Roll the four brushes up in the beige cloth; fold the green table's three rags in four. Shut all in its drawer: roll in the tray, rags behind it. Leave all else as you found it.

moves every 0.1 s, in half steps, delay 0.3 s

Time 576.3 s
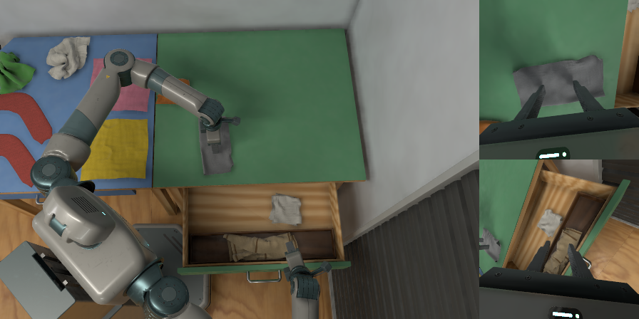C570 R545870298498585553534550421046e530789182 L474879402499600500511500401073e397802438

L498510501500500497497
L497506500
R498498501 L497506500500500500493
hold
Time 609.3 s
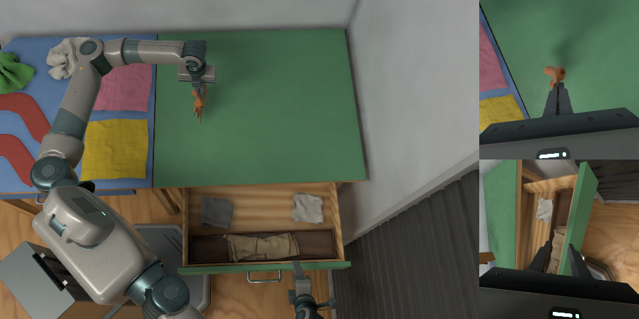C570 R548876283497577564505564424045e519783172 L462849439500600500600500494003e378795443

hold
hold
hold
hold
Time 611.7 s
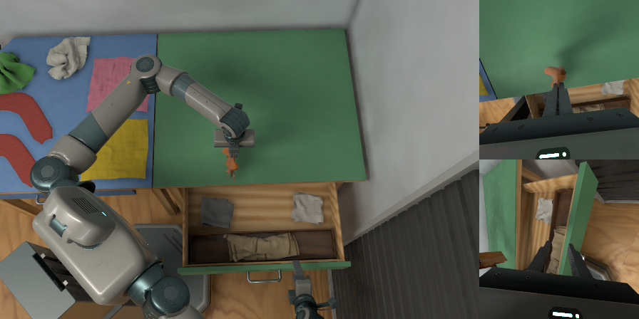C570 R548876283497577564505564423045e519783172 L495848375497600500600503502003e429791422

L505526405498496504500
L502536408498496507500
L501544419499496508500
L499548436499498508500
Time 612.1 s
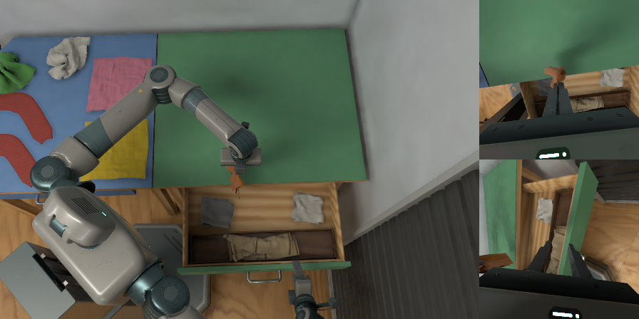C570 R548876283497577564505564423045e519783172 L498850359495600500600505504003e439793414

L498552457499498508500
L497556474499500508500
L497560484499500511500
L498564488499500511500
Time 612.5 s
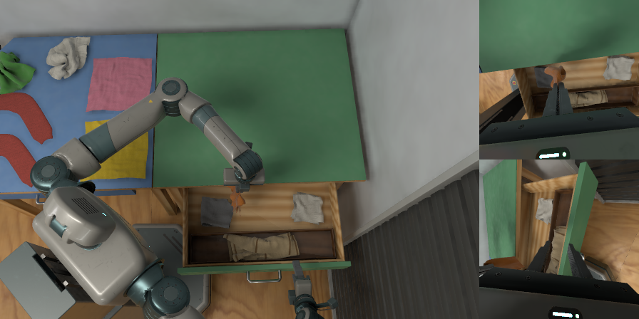C570 R548876283497577564505564424045e519783172 L499858346490599500599510505003e445798406

L498566491500500513500
L498562494500500510500e515532472
L499556496500500513500e514526473
L500550497499500511500
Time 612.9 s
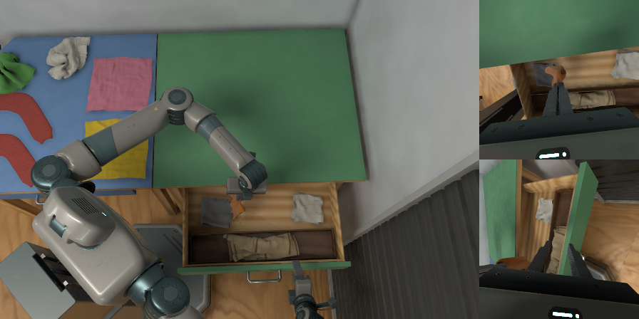C570 R548876283497577564505564423045e519783172 L499868343483599499598517505003e448805402

L502546499499500511500
L506542501500500510500
L510540500500500510500
L511538501
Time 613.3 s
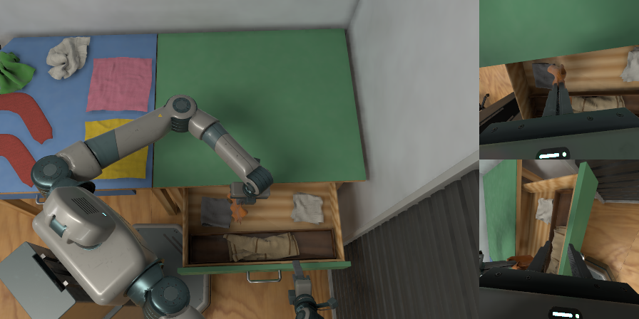C570 R548876283497577564505564423045e519783172 L499878343476597499597524505003e450809398

L518536500
L524532501
L534532500500500500500
L541532500
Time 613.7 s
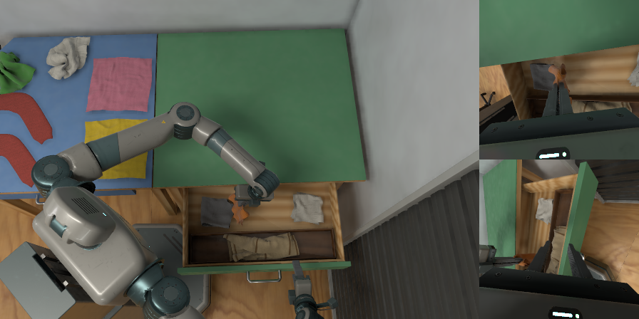C570 R548876283497577564505564423045e519783172 L501885343471596499595529505003e452813393

L548530502
L549530503
L547530503502500496500
L543532501501500494500
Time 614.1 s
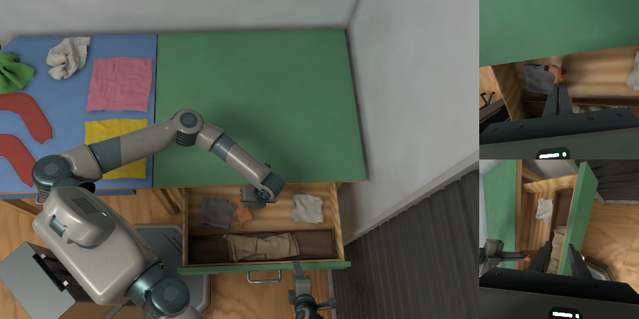C570 R548876283497577564505564423045e519783172 L508891343470595498595530505003e455815387

L541532502501500489500
L541532502501500486500
L540532501500500484500
L537530501500500484500
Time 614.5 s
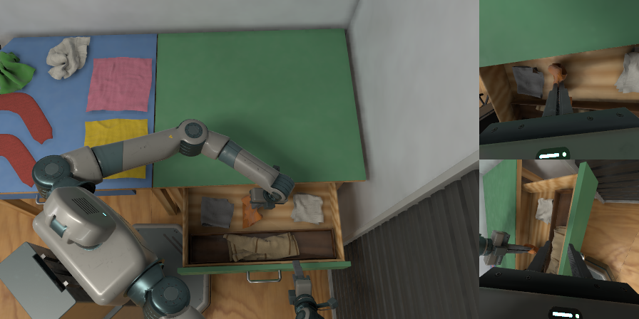C570 R548876283497577564505564423045e519783172 L515896343471596499596529505003e458817380

L535530502501500486500
L534530503501500486500
L533530502500500484500
L531530500500500484500
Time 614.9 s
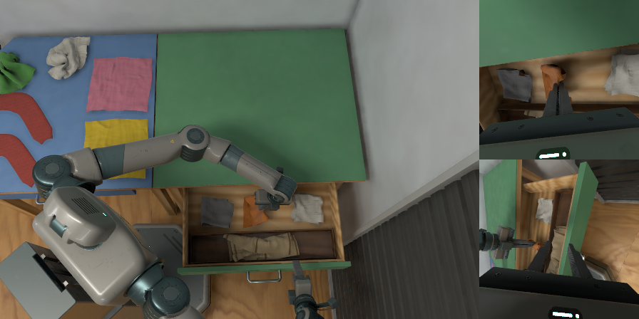C570 R548876283497577564505564424045e519783172 L522902343479598499598521505003e459819377

L530528501502500483500
L527526501500500484500
L524522501501500486500
L521518501501498486500
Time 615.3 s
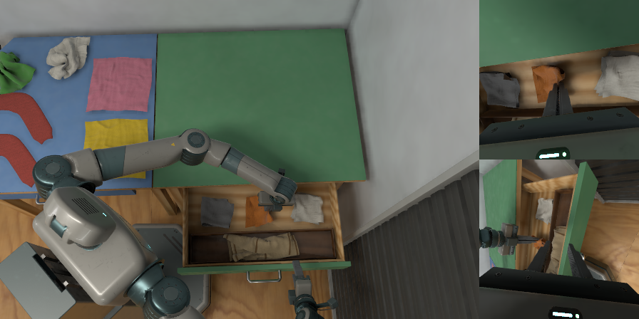C570 R548876283497577564505564423045e519783172 L528908344488599499599512505003e458822375

L518516500501498486500
L516514500500500487500
hold
hold
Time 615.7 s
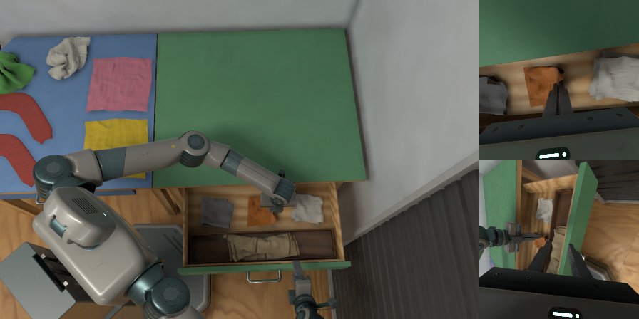C570 R548876283497577564505564424045e519783172 L532911344495600500600505505003e458824375

hold
hold
hold
L500498500502498499510
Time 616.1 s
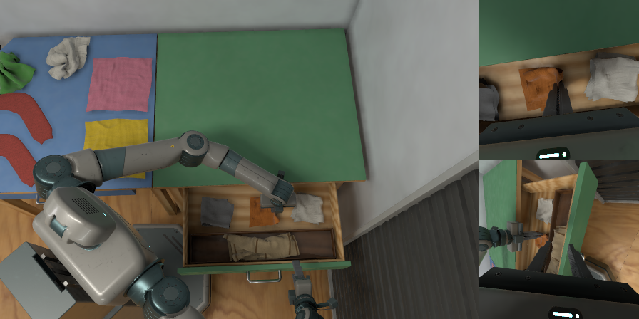C570 R548876283497577564505564424045e519783172 L534913344499600500600501505003e457825375

L503498500502498499513
L506496501
L507496499500500500510
L510496500
L511496501499500498509
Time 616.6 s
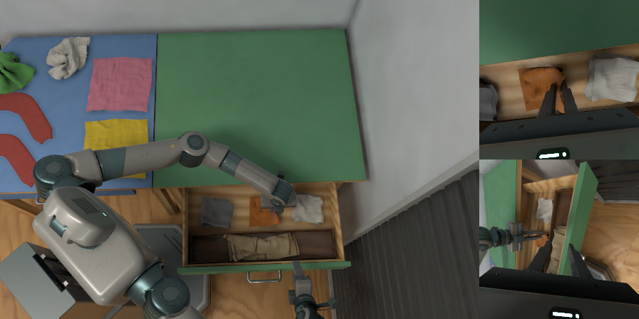C570 R548876283497577564505564424045e519783172 L535913344500600500600500506026e458825375

L511496501
L513496503500500497509
L510496500
L507496499500500497500
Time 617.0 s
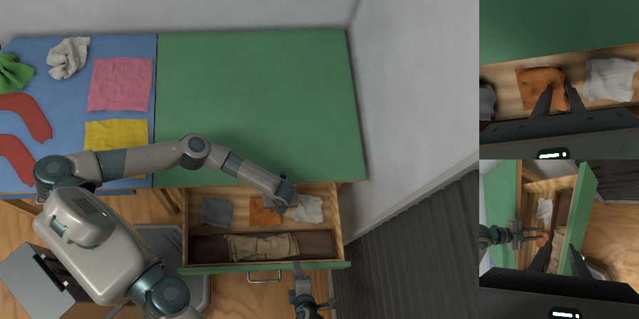C570 R548876283497577564505564424045e519783172 L537913344500600500600500506035e458825372

L504490499500500497500
L500482500499500496500
L498470501
L496462501502500496513
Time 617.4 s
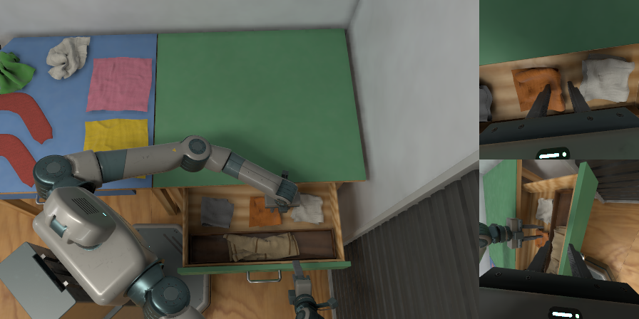C570 R548876283497577564505564424045e519783172 L539912344501600500600499506044e459824371

L493456501502500496500
L490452503502500496519
L483448504
L474446503499500498511
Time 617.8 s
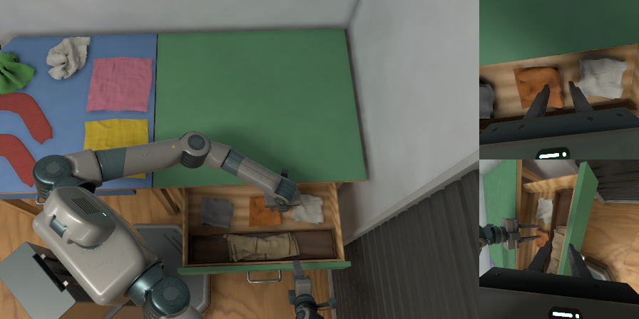C570 R548876283497577564505564424045e519783172 L539907344503600500600497506057e458822375

L465442505499500498500e482472551
L458438506499500496511e480470558
L451434510e479464562
L448434509
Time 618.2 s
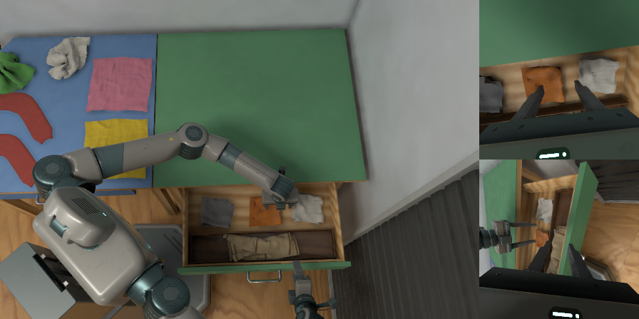C570 R548876283497577564505564424045e519783172 L535898345505600500600495506090e456818382

L461450506
hold
L492490499
hold
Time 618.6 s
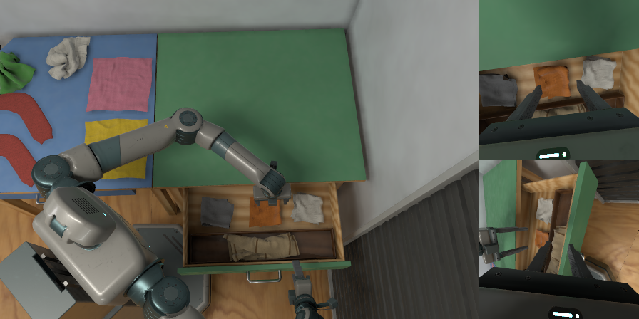C570 R548876283497577564505564424045e519783172 L528889346507600501600493506091e452813393

hold
hold
L483518483500500500493
L470538467
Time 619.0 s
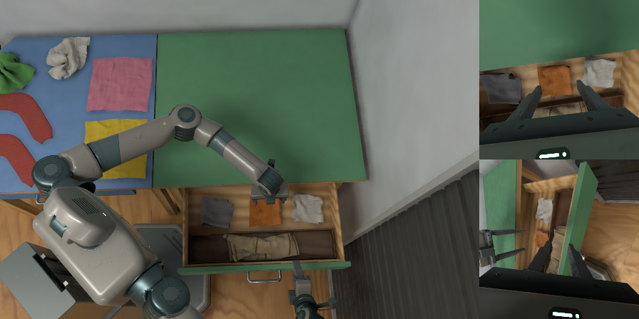C570 R548876283497577564505564424045e519783172 L527888346506600500600494506091e452812393

L460554455500500503493
L460556455
L464552460500500503493
L471548465
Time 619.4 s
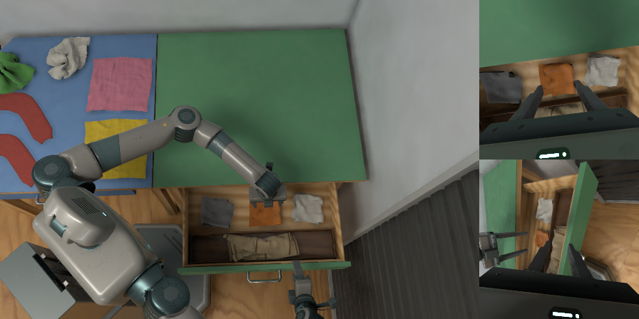C570 R548876283497577564505564424045e519783172 L524893342506600500600494506077e451816393

L477540472500502500493
L481538477
L485534482500500500493
L486532483e503516485
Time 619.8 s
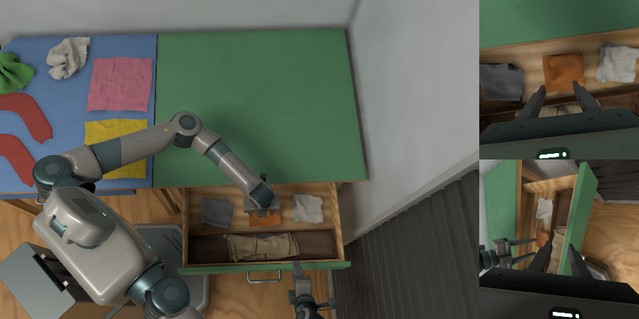C570 R548876283497577564505564424045e519783172 L519901336505600500600495506063e451822390

L490528488500500503493
L492522491
L495514497500500500493
L496506498
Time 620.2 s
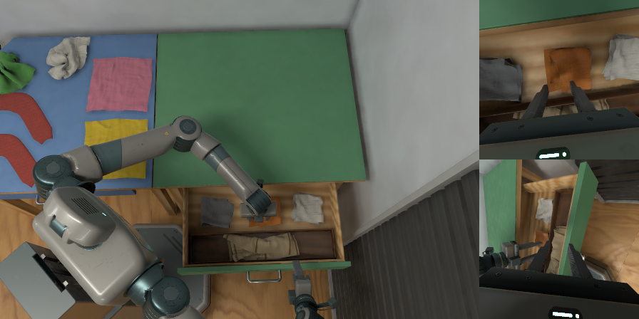C570 R548876283497577564505564424045e519783172 L517907333504600500600496506049e451825388

hold
hold
L497506500
L497514500
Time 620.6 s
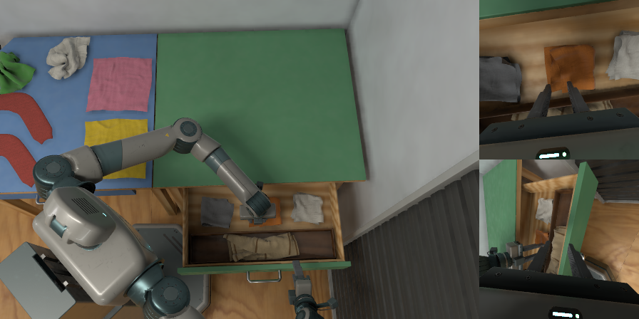C570 R548876283497577564505564424045e519783172 L517909333504600500600496506042e451826388

L497520500
L497520500
L498518501500500500500
L498514501
L499510498
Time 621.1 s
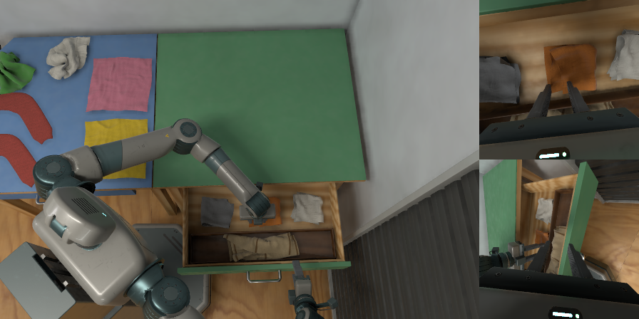C570 R548876283497577564505564424045e519783172 L517912332504600500600496506042e450828387

L497506500500500500496
L496502498500500500493
L494500499499500498493
L492500499
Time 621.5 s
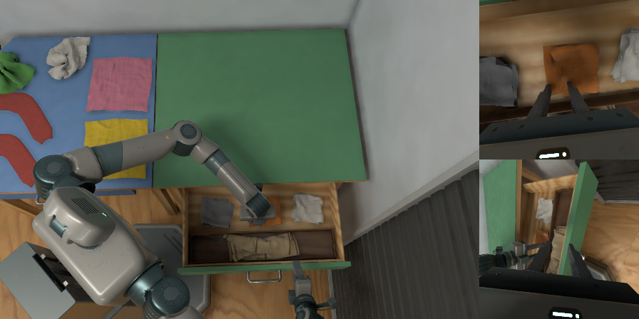C570 R548876283497577564505564424045e519783172 L517914333504600500600496506042e450829386

L492500499499500498497
L490500500
L490500500502500499495
L490500500
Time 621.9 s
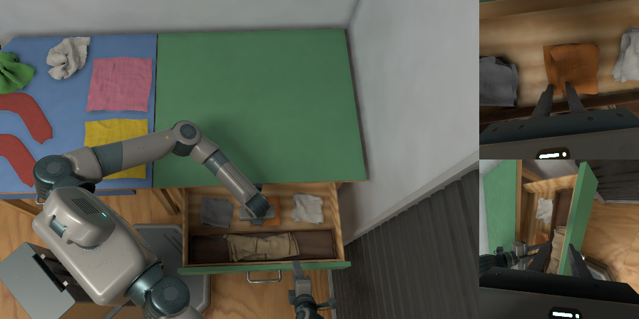C570 R548876283497577564505564424045e519783172 L516914332505600500600495505029e449829387

L490500500500500497496
L490500500
L490500500500500497495
L492500499
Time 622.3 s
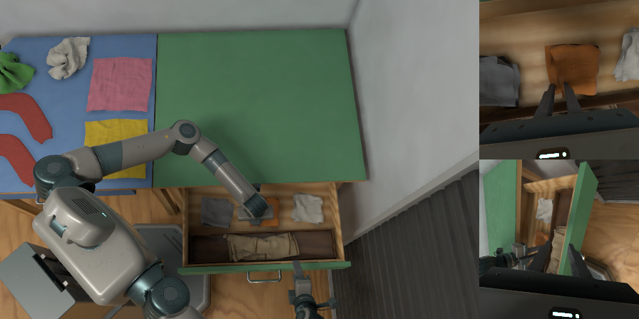C570 R548876283497577564505564424045e519783172 L515914332505600500600495505021e449830388

L492502499500500497500
hold
hold
hold
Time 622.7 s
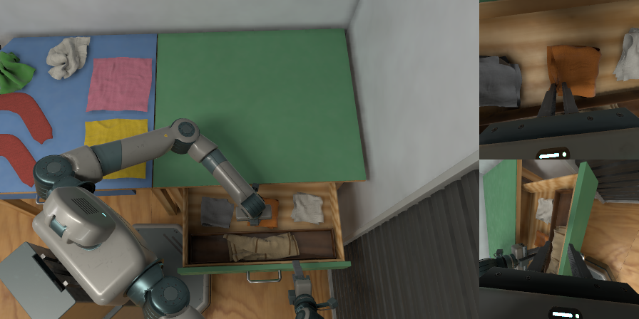C570 R548876283497577564505564424045e519783172 L514914332507600501600493505016e448830389

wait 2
L496494501
L496486501
L496476501
L497468500500500500513
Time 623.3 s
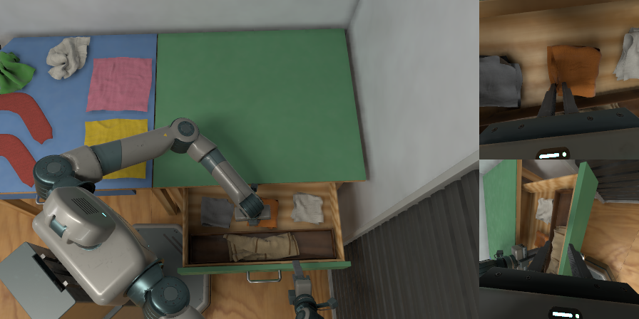C570 R548876283497577564505564424045e519783172 L514914332508600501600492505016e448830389

L498464501e507478505
L499462506500500500522e508474506
L503458513e506470511
L504456517498500501511
